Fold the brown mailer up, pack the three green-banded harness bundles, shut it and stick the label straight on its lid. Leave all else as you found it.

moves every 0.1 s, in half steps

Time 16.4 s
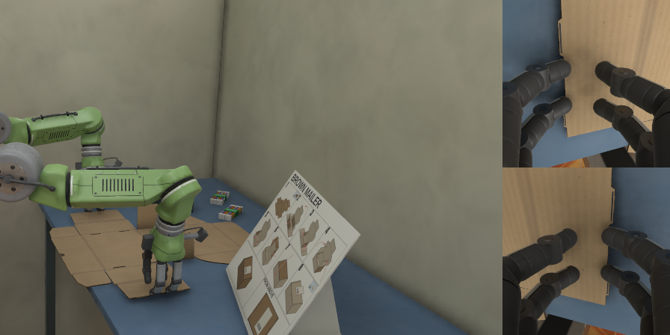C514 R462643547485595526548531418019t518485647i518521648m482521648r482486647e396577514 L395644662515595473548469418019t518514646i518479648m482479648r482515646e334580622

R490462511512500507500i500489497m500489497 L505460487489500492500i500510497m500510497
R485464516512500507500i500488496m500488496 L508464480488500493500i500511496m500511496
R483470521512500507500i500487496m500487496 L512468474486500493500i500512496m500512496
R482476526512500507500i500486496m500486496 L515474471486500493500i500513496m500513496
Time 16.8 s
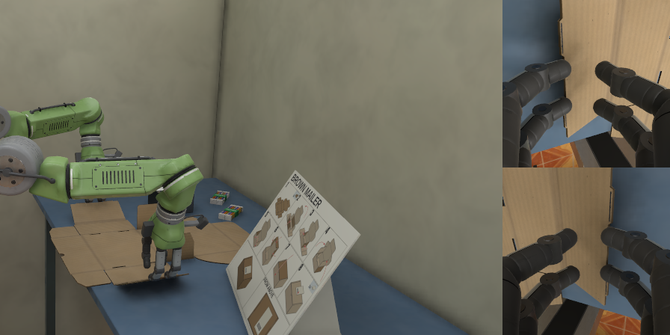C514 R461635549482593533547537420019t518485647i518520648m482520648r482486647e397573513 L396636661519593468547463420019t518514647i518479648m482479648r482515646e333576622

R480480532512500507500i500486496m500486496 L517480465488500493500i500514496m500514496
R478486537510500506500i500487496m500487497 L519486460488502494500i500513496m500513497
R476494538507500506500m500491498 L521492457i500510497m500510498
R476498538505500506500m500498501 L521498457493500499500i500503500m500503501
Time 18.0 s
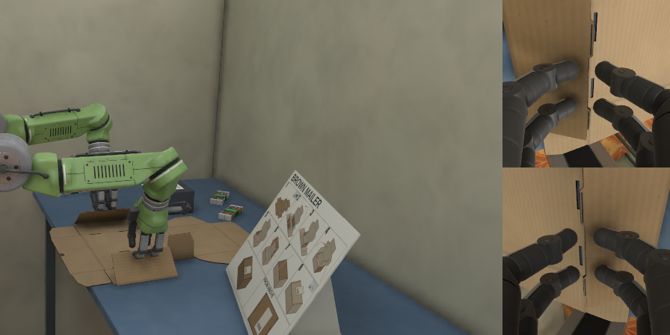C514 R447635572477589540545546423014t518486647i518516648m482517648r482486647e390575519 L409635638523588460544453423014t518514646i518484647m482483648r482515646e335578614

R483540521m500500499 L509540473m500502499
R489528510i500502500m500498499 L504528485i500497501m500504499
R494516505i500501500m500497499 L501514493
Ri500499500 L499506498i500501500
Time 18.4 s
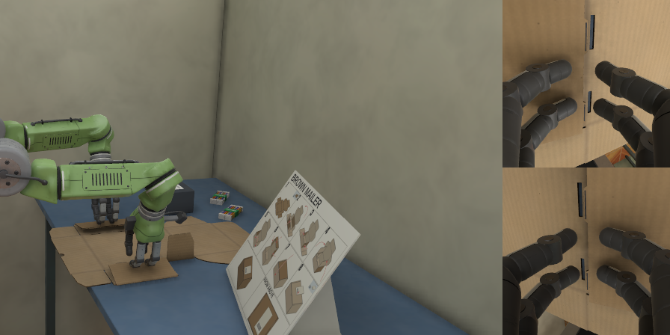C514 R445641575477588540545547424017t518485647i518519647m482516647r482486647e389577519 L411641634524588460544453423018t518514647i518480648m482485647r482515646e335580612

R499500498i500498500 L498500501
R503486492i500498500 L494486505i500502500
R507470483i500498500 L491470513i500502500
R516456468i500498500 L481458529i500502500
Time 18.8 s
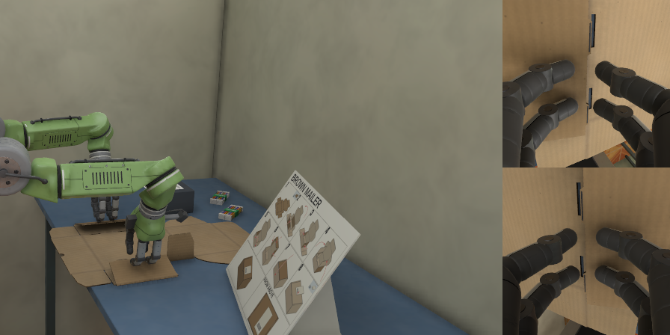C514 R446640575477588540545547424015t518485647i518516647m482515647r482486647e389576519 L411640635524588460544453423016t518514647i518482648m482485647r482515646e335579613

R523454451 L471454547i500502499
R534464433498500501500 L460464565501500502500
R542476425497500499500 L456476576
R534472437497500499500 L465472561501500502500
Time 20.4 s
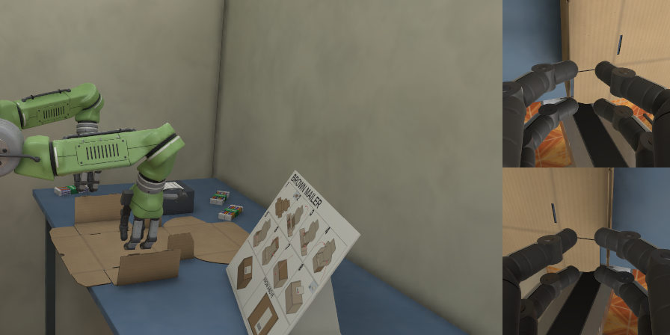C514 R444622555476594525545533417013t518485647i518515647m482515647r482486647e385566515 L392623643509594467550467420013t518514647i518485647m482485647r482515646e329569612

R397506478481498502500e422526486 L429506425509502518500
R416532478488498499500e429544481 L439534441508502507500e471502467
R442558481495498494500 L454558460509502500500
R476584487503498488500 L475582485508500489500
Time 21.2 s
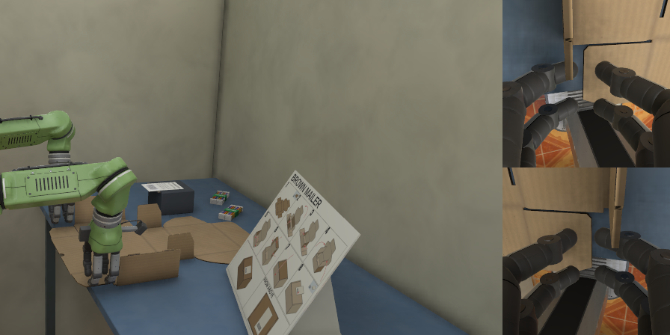C514 R429644550483595527547531418013t518485647i518515647m482515647r482486647e366583508 L380645633515595472548469418013t518514647i518485647m482485647r482515646e314580598

R492512515507500501500 L508512485495500494500
R485500520 L509500476499500498500
R484498518 L509498476
R491496513 L506496484
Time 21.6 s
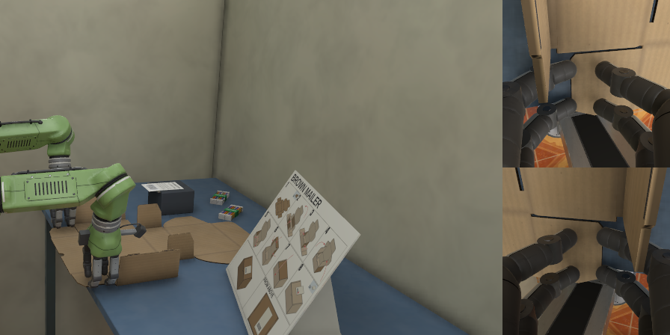C514 R427646553483594529547534419015t518485647i518517647m482516647r482486647e365584508 L382646630517594471547466418014t518514647i518484647m482484647r482515646e314580597

R493494508504500503500i500496499 L504494489497500499500i500503500
R496486506504500505500i500494498m500494499 L503486492493500499500m500506499
R496478506505500506500i500492498m500492498 L504478494490500498500i500507498m500507498
R495468509506500508500i500490497m500490498 L505468491488500499500i500509497m500509497
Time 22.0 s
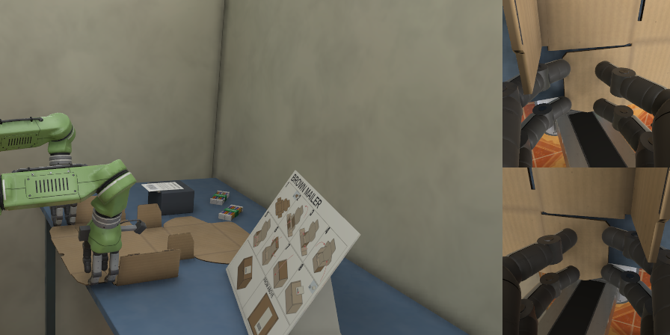C514 R427643554482594530547535419020t518485647i518521648m482521648r482486647e366582509 L383643629517593468547464419020t518514647i518479649m482479649r482515646e315579598

R493464512506500513500i500489497m500489497 L506464488487500502500i500511497m500511496
R491464518507500514500i500487496m500487496 L509464482486500502500i500513496m500512496
R488468521505500515500i500486496m500486496 L514468478484500503500i500514496m500513496
R486474527506500517500i500485495m500486495 L514474473482500504500i500516495m500507498
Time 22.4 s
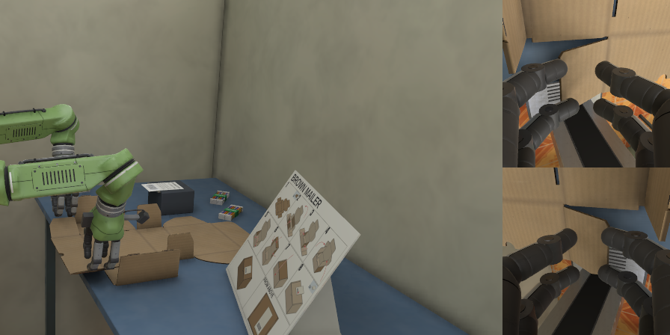C514 R426635556475591533543541420020t518485647i518521648m482514646r482486647e369578510 L384635627516591462548459423023t518514647i518475649m482488645r482515646e317575600

R483478530506500517500i500484495m500497499 L517478470482500504500i500520495m500498501
R481484534506500517500i500482495m500504501 L517484465483500506500i500522494
R480490536503500516500i500485497m500506502 L520490462483502506500i500523494m500496501
R483494535501500517500i500496501 L521496461483502506500
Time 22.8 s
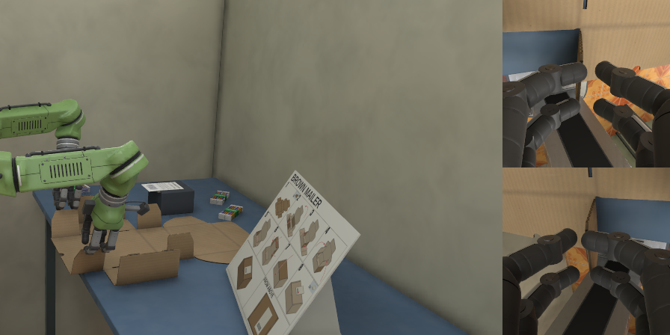C514 R422630562466588535538546420001t518485647i518502641m482512646r482486647e372575512 L387630622513588454551454427002t518514647i518497641m482487646r482515646e320571602

R484494532502500514500i500503504m500503501 L523494465485500505500i500502501
R481496534504500514500i500508505 L520496464488500503500i500496504
R477500535505500511500i500511506 L520498462489500501500i500492505
R473510542506502508500i500514506 L520510457491498500500i500489505
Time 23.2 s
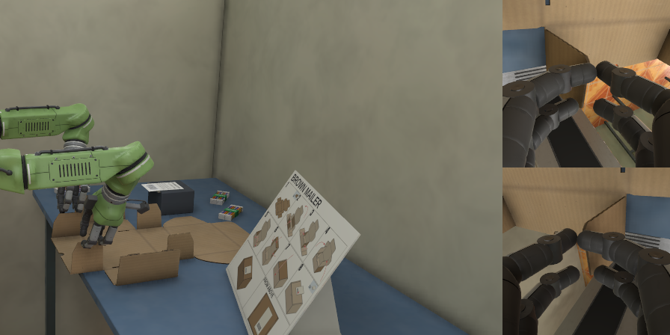C514 R419629569459583537534551421000t518486647i518502642m482514647r482486647e375573514 L392629614511584446552449431000t518515647i518500642m482486646r482515646e323570603

R471520547506502504500i500516506 L524520453492498497500i500487505
R474532543506502504500i500517506 L521532457492498497500i500485505
R481536534507502506500i500513503 L519536465491498495500i500486504
R485540525509502505500 L514538473493498494500i500490502
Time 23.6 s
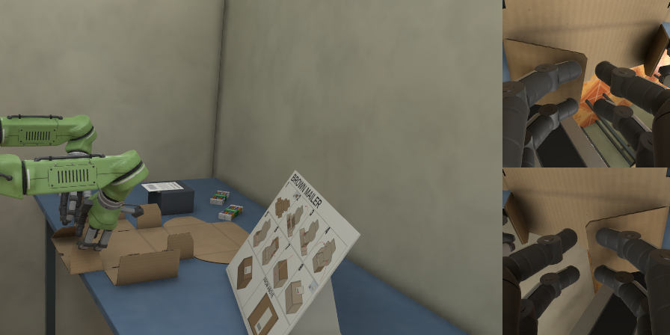C514 R414635578456580540531556423016t518486647i518517648m482514647r482486647e374576515 L397635606514580442552444435012t518515647i518486647m482486646r482515646e324573602

R487540519508502503500 L510538480493498494500i500493502
R490536511506502504500i500502500 L505536487
R493532508505502502500i500500499 L502532490496498497500i500498501
R497520504i500499500 L500520496i500499500
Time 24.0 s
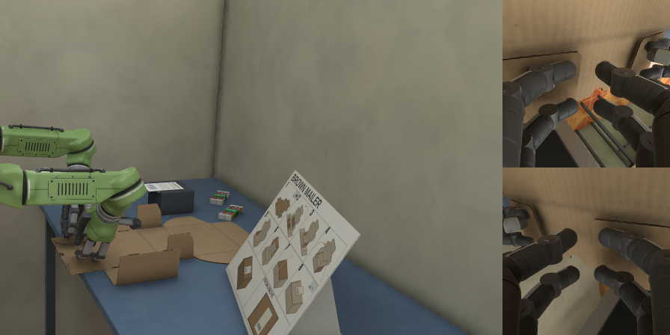C514 R412641581455578544529560425016t518485647i518518647m482515647r482486647e374579515 L399641603516578439551441437015t518515647i518484647m482486646r482515646e325576602

R497510499 L498510496i500496502
R501484493496498500500 L495486503502500504500i500494503
R506460484493498499500e497488499 L489462514504502505500i500493503
R515446471491498495500i500504502 L481446531509504505500i500495502
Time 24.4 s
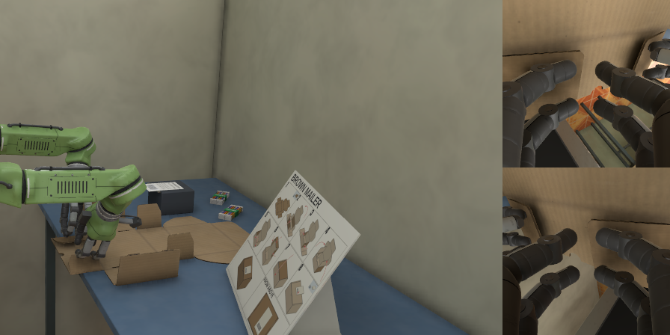C514 R413639579456579543530558424015t518485647i518517647m482515647r482486647e374579515 L398639604516579440551442437015t518515647i518483648m482486646r482515646e324575602

R521448455490498494500i500502501 L473448542512504506500
R525464446488496493500i500500501 L468464549512502506500i500499500
R527474445489496492500i500497499 L467474551511502504500i500503499
R523470456 L473470542510502502500i500504498
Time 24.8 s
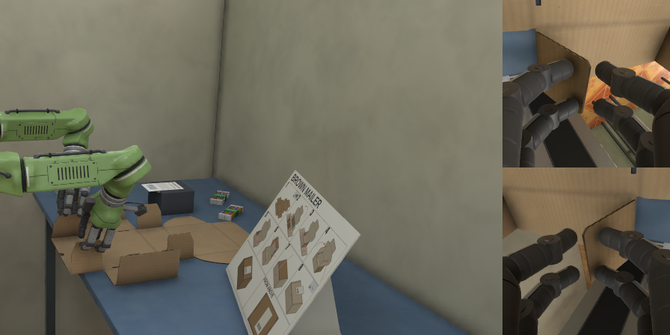C514 R418631569460584536534551421016t518485647i518518648m482515647r482486647e374574514 L392631614512584447552449432017t518515647i518481648m482486646r482515646e323570602

R515462471497498495500 L482460528507502501500
R507470486 L491470513
R499486494 Li500501500
hold
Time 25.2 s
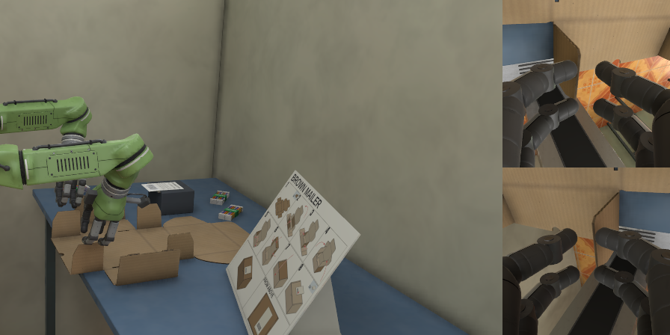C514 R421626565462585535536549421014t518485647i518515647m482515647r482486647e374571513 L390626618512585449552451430014t518515647i518485647m482486646r482515646e322567603

L499498498
hold
R501498497499500498500t500498500i500501500m500502500r500498500 L503498496502500499500t500503500i500497500m500497500r500503500
R507488488497500493500t500493500i500506500m500507500r500492500 L526494485508502498500t500505500i500495500m500494500r500505500
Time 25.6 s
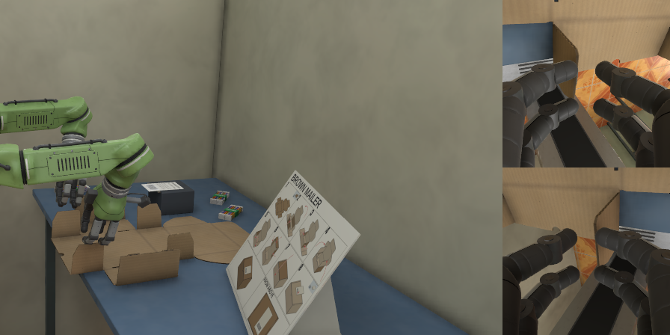C514 R421626565462586535536549421014t518485647i518515647m482515647r482485647e374571513 L390626618511585449551451429014t518515647i518485647m482485646r482515646e322567603

R519474475491500486500m500507500 L555490472516502497500
R536468465489498481500 L582494463522502496500
R551472463488498479500r500498500 L596508459525502497500t500501500
R565480465488498479500 L594536464527502496500
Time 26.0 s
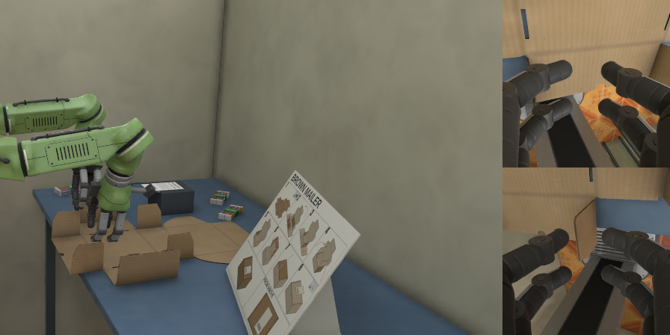C514 R426621560471591530541540418026t518479647i518521647m482521647r482478647e374569512 L403625613512591459550459423023t518519647i518480647m482480646r482519646e329568602

R576488468486500480500 L581564475527500496500
R577496475486498480500 L555584485522500496500
R570502480489498481500 L530590493516500497500
R557504484490498483500 L510578498510500498500
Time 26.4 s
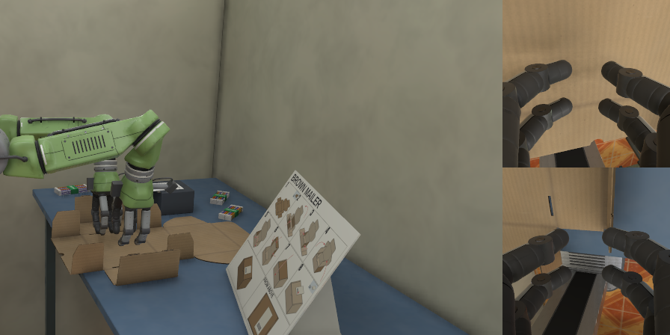C514 R444620554484597521548526416027t518479647i518521647m482522647r482478647e382569515 L418641609512596476549473417023t518520647i518480647m482480646r482520646e337573600

R541506489492500488500 L500554500
R519522498497500493500 L496528500
R503540505 L495524498i500496502m500497502
R496554511 Li500494503m500496503
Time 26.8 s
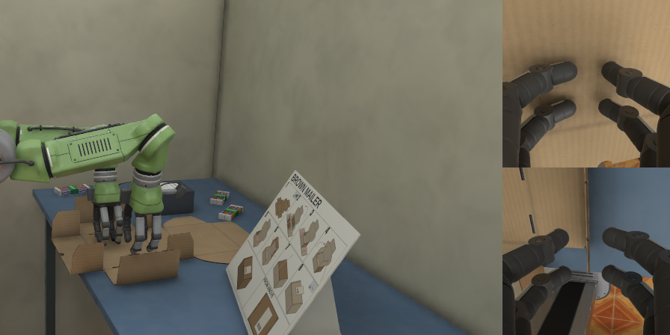C514 R449624553490598517549520415027t518479647i518521647m482522647r482478647e385572516 L419646609513597478548475416019t518520647i518485644m482484644r482520646e338575600

R497554512t500504500i500496500m500497500r500503500 L496522495498500501500i500493503m500495504
R497544508t500506500i500493500m500495500r500505500 Li500491504m500493505
R498530505t500506500m500495500r500505500 Li500490504m500492505
R499514503t500506500i500493500m500495500r500505500 Li500489505m500491506
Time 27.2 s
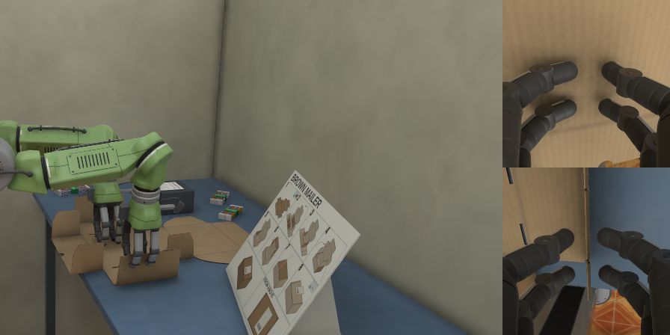C514 R449633555490598518549520415016t518484647i518516647m482518647r482482647e384576516 L419646609513597479548475416019t518520647i518485644m482484644r482520646e338575600

R501504502t500506500i500493500m500495500r500505500 L496522495i500488505m500491506
R501500502t500506500i500493500m500495500r500505500 Li500488505m500490506
Rt500506500i500493499m500495500r500505500 Li500487504m500490505
Rt500506500i500493499m500495500r500505500 Li500486504m500489505
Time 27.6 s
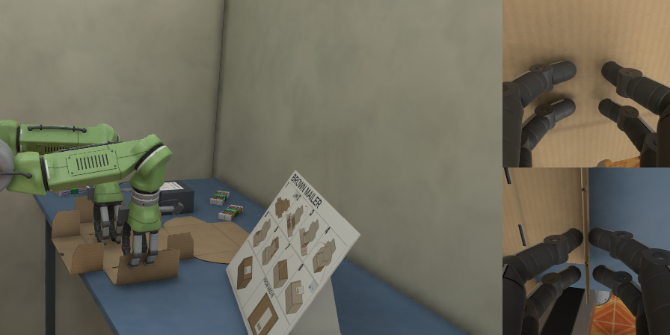C514 R449634555490598518549520415002t518491647i518509647m482513647r482488647e384576516 L419646609513597479548475416020t518520647i518484646m482483646r482520646e338575600

R501500502497500499500t500505500i500498500m500495500r500505500 Lm500489505
R498492505494500496500t500501499i500499499m500494500r500506500 Li500485504m500488505
R495484513488500494500m500494500r500506500 Li500485504
R491474522480500490500t500508497i500489496m500493497r500506497 Li500484504m500487505
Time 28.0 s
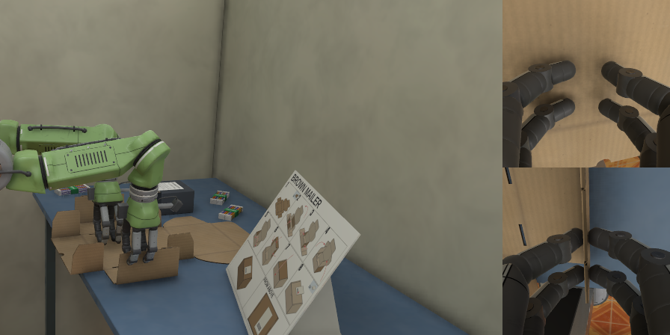C514 R448633555492599515549517415001t518492648i518509648m482509648r482492647e383576517 L419645609513597479548475416020t518520647i518483646m482482646r482520646e338575600

R485466529473500486500t500514494i500482492m500487492r500513492 Li500484504
R480462538467500482500t500517492i500477488m500480488r500519488 Li500483503m500487505
R478462546465500481500r500518490 Lm500487505
R472464553462500480500m500481490 Li500483503m500486505
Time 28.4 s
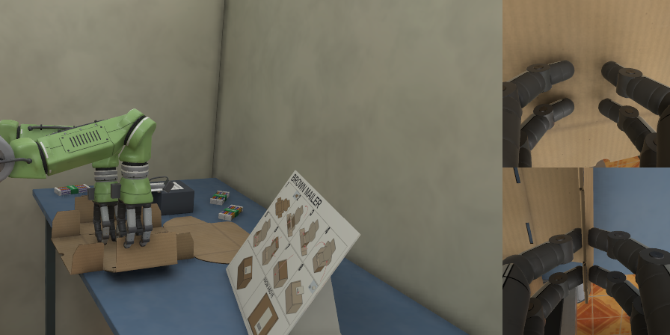C514 R445626561503600495550494414000t518494647i518507647m482508646r482494646e380572522 L419645609513597479548475416021t518520647i518482646m482482646r482520646e339575600

R472468558462500480500i500478489 Li500483503
R472478558465500481500e498488556 Li500483504m500486505
R476486551470502483500e498486552 Lm500486505
R483492535480500490500e500482538 Lm500485505
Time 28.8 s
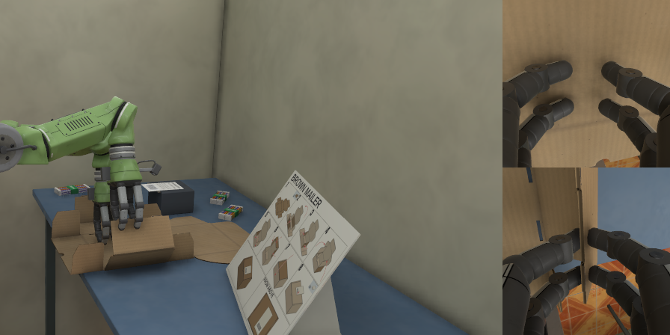C514 R439620571518594470547465419000t518494647i518507647m482508646r482494646e379569533 L419645609513597479548475416023t518520647i518481646m482481646r482520646e339575600

R493498517489500496500t500512494i500483492m500486493r500513493
R503506496502500504500t500504498i500494498m500495498r500505498
R513508481513500509500t500499500i500501500m500501500r500499500
R522510463525500515500t500499500m500501500r500499500 Li500483504m500484505
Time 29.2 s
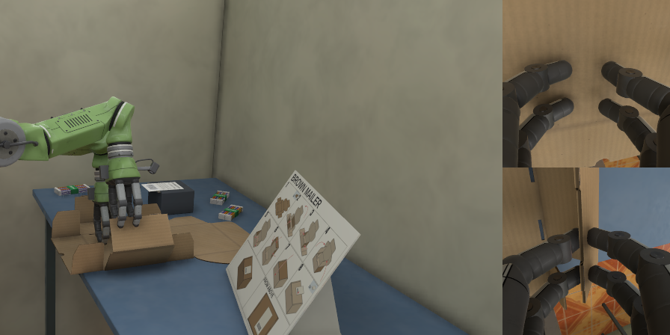C514 R439620572519592467546462420000t518492647i518508647m482508647r482492647e379568533 L419645609513597479548475416023t518520647i518480646m482481646r482520646e339574600

R529514453533500518500t500499500i500502500m500502500r500499500 L491524500t500497500i500494503m500495503r500498500
R529514453534500519500t500498500i500502500m500502500r500498500e502506466 L478500500t500495500i500502501m500502501r500495500e475534494
R523506460528500518500t500494499i500505499m500505499r500495499e506504462 L461470497i500504500m500504500
R512484474520500510500t500489499i500510499m500511500r500489500 L446424494497500499500t500497499i500506498m500506498r500495499
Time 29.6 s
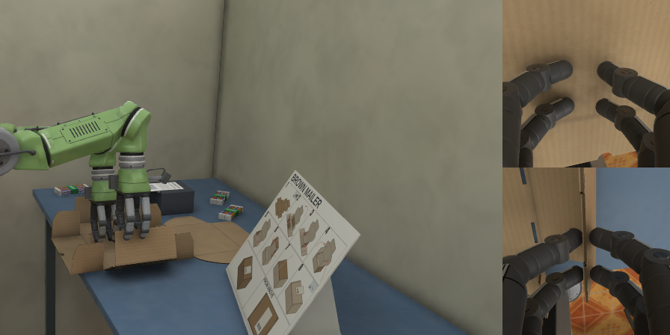C514 R444623564506599488550486414006t518489647i518511647m482511646r482490646e380570524 L416644608512597478548475416018t518515647i518482647m482482647r482516647e334578599

R502462490513500505500t500499499i500501499m500502500r500498500 L433390494493498499500t500492497i500514495m500514495r500488496
R489462514t500497500i500504500m500505500r500495500e504490498 L406406494469494506500t500499500i500502500m500501500r500499500e445470500
R486468540501496502500t500494500i500507500m500508500r500492500e507498510 L387434496444490513500t500502501r500502501e451480510
R486480569499476503500t500486500i500513500m500514500r500485500e510502517 L374468500431488517500t500504502e455490513
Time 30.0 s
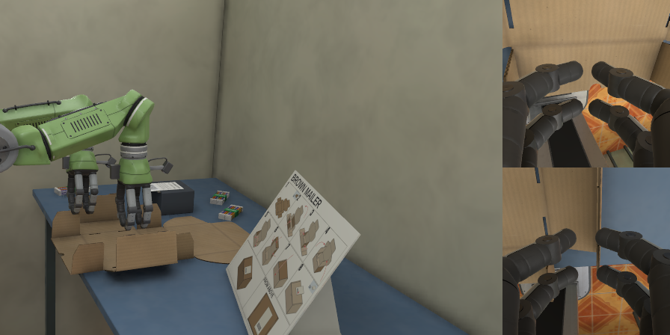C514 R443615566504600494551493414018t518483647i518517646m482518646r482483646e381568524 L399625606512591461552461424009t518513646i518488646m482488646r482512646e322572598

R488490587498454505500t500483500i500517500m500517500r500482500 L371494499430488520500
R490500596498436505500t500484500i500517500m500517500r500483500 L392522492436492519500
R488508596501426506500t500489500m500510500r500489500 L422540486449494518500
R487516595503422505500e519492553 L457556489470498512500
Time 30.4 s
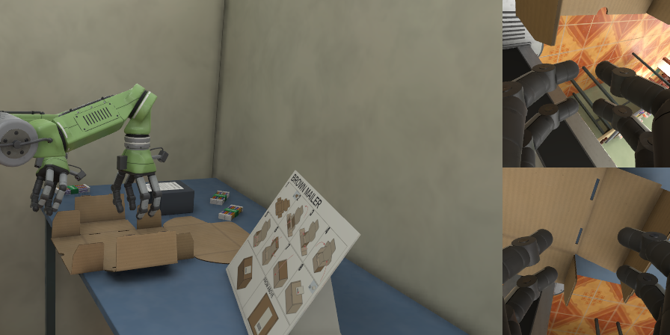C514 R441615583503600494577494436053t518465647i518534646m482536647r482465646e386567535 L379626604507570429562441448013t518515647i518486646m482486647r482514646e317570600

R487518595504422505500 L485558496487500506500
R487526590504422503500 L496540497
R488534587504424503500
R487554575504422503500 L497502499502500499500
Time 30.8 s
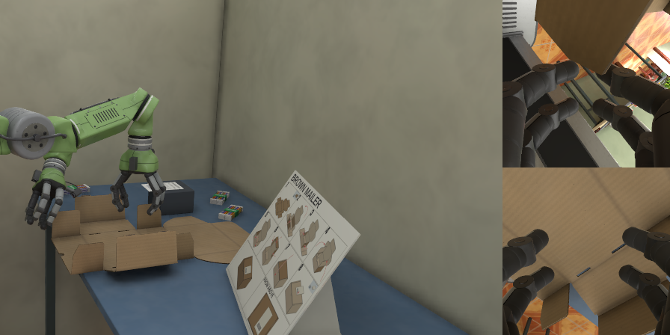C514 R438621605501600497600498493060t518462647i518538646m482538647r482462646e389566547 L376635603505563423564439454013t518515647i518486646m482486647r482514646e318574601

R487568557504424503500
R487586537505426502500
R490590525505434502500
R492586515504458500500
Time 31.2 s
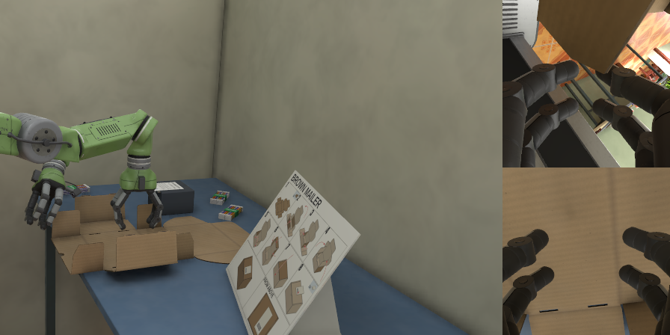C514 R435637614500600499590501543060t518462647i518538646m482538647r482462646e390570552 L376635603505563423564439454013t518515647i518486646m482486647r482514646e318574601

R494574510
R495558504502496499500
R496540502
R495528498
